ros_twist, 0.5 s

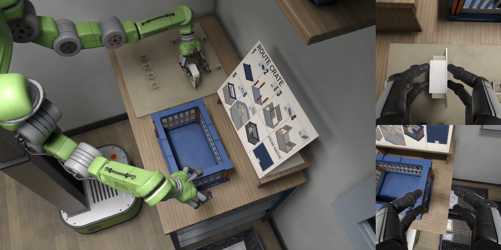R 473 -453 253, 53 10 -84, 18 -98 0, 61, tips 18 -39 147, 18 38 146, -18 38 146, -18 -38 146. L 663 118 91, 0 -44 -90, -100 0 0, 31, tips 18 23 146, 18 -23 147, -18 -24 146, -18 24 146. Base. Camera 351 -742 1268, 14 45 -88, 94 -33 -2

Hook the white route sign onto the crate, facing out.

right_twist: {linear: {x: 0.000, y: 0.000, z: 0.000}, angular: {x: 0.00, y: 0.00, z: 0.00}}
right_gripper: {position: 0.061}
right_thumb: {thumb_x: 0.000, thumb_y: 0.000, thumb_z: 0.000}
right_index: {index_x: 0.000, index_y: 0.000, index_z: 0.000}
right_middle: {middle_x: 0.000, middle_y: 0.000, middle_z: 0.000}
right_ring: {ring_x: 0.000, ring_y: 0.000, ring_z: 0.000}
left_twist: {linear: {x: -0.002, y: 0.000, z: 0.032}, angular: {x: 0.00, y: 0.00, z: 0.00}}
left_gripper: {position: 0.012}
left_thumb: {thumb_x: 0.000, thumb_y: -0.028, thumb_z: -0.010}
left_index: {index_x: 0.000, index_y: 0.036, index_z: -0.014}
left_middle: {middle_x: 0.000, middle_y: 0.037, middle_z: -0.015}
left_ring: {ring_x: 0.000, ring_y: -0.036, ring_z: -0.014}
cmd_vel: {linear: {x: 0.000, y: 0.000}, angular: {z: 0.000}}
